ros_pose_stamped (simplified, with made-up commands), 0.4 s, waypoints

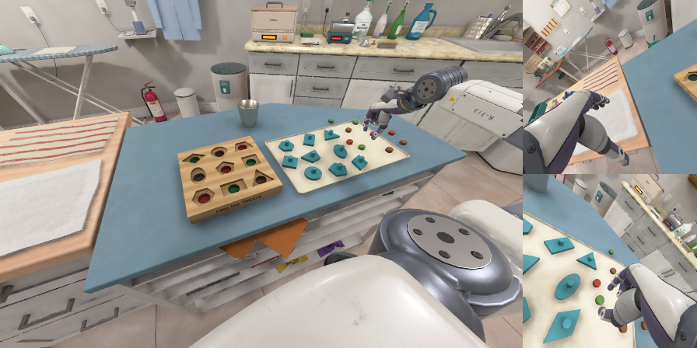R 363 -659 1040, 0 0 -100, 91 -40 0, 22, tips 15 21 124, 15 72 126, 6 44 75, -10 40 66, -21 40 59. L 524 219 1253, 0 0 -100, -100 0 0, 96, tips 15 12 123, 21 -106 124, 4 -106 125, -13 -107 122, -28 -104 102. Base. Camera 118 -43 1393, 58 -37 -73, -53 -84 0
right_pose: {position: {x: 0.3628, y: -0.6594, z: 1.0403}, orientation: {x: -0.838, y: -0.546, z: -0.001, w: 0.002}}
right_gripper: {position: 0.0223}
right_thumb: {thumb_x: 0.0154, thumb_y: 0.0206, thumb_z: 0.1244}
right_index: {index_x: 0.0152, index_y: 0.0724, index_z: 0.1256}
right_middle: {middle_x: 0.0062, middle_y: 0.0435, middle_z: 0.0747}
right_ring: {ring_x: -0.0099, ring_y: 0.0400, ring_z: 0.0663}
right_little: {little_x: -0.0213, little_y: 0.0395, little_z: 0.0592}
left_pose: {position: {x: 0.5240, y: 0.2192, z: 1.2531}, orientation: {x: 0.707, y: -0.707, z: 0.000, w: 0.001}}
left_gripper: {position: 0.0960}
left_thumb: {thumb_x: 0.0150, thumb_y: 0.0120, thumb_z: 0.1231}
left_index: {index_x: 0.0211, index_y: -0.1056, index_z: 0.1242}
left_middle: {middle_x: 0.0040, middle_y: -0.1062, middle_z: 0.1253}
left_ring: {ring_x: -0.0126, ring_y: -0.1069, ring_z: 0.1215}
left_little: {little_x: -0.0282, little_y: -0.1044, little_z: 0.1022}
base: {forward: 0.0000, left: 0.0000, turn_left: 0.000}

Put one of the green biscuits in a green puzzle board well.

right_pose: {position: {x: 0.3748, y: -0.6886, z: 0.9789}, orientation: {x: -0.850, y: -0.528, z: -0.001, w: 0.000}}
right_gripper: {position: 0.0225}
right_thumb: {thumb_x: 0.0153, thumb_y: 0.0205, thumb_z: 0.1244}
right_index: {index_x: 0.0149, index_y: 0.0726, index_z: 0.1258}
right_middle: {middle_x: 0.0061, middle_y: 0.0435, middle_z: 0.0748}
right_ring: {ring_x: -0.0099, ring_y: 0.0401, ring_z: 0.0665}
right_little: {little_x: -0.0210, little_y: 0.0396, little_z: 0.0591}
left_pose: {position: {x: 0.5235, y: 0.2185, z: 1.2531}, orientation: {x: 0.707, y: -0.707, z: 0.000, w: 0.000}}
